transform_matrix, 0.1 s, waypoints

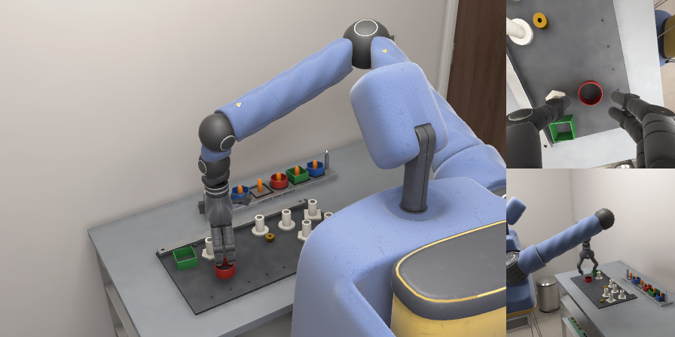R 593 177 894, 0 1 -100, -98 21 0, 64, tips 0 -44 176, 15 43 178, -15 43 178. Base. Camera -563 487 1822, 82 -29 -50, -36 -93 -6
matrix: -0.215 -0.977 -0.001 0.593 -0.977 0.215 0.008 0.177 -0.008 0.002 -1.000 0.894; gripper: 0.064; thumb: 0.000 -0.044 0.176; index: 0.015 0.043 0.178; middle: -0.015 0.043 0.178
base: 0.000 0.000 0.000

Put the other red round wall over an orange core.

matrix: -0.214 -0.977 -0.002 0.594 -0.977 0.214 0.008 0.178 -0.008 0.003 -1.000 0.887; gripper: 0.065; thumb: 0.000 -0.045 0.176; index: 0.015 0.042 0.178; middle: -0.015 0.042 0.178
base: 0.000 0.001 0.000
